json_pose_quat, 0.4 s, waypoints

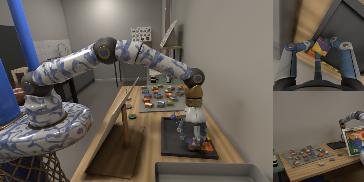R 688 -67 49, 2 -21 -98, 7 98 -21, 37, tips 0 -23 145, 26 11 146, -25 11 146. Base. Camera 522 -536 448, -9 93 -35, 100 8 -6
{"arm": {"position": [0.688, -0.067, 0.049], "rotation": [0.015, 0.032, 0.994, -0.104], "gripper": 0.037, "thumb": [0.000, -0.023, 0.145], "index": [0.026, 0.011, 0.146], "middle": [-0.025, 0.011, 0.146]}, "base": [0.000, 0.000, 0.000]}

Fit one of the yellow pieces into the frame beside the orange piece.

{"arm": {"position": [0.685, -0.069, 0.039], "rotation": [0.116, 0.043, 0.990, -0.066], "gripper": 0.022, "thumb": [0.000, -0.022, 0.145], "index": [0.017, 0.010, 0.143], "middle": [-0.017, 0.009, 0.143]}}
